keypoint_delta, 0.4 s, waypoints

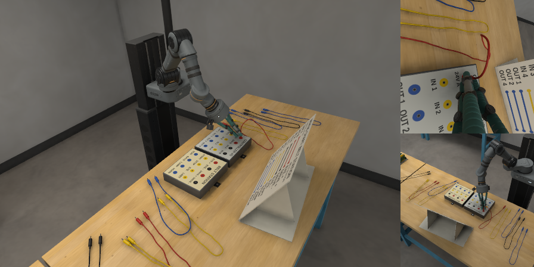R 146 758 1106, 60 80 4, 80 -60 5, 14. Base. Camera 832, -3 56 83, 100 5 0

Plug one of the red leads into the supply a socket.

R502507500509492501487510500 B500500500
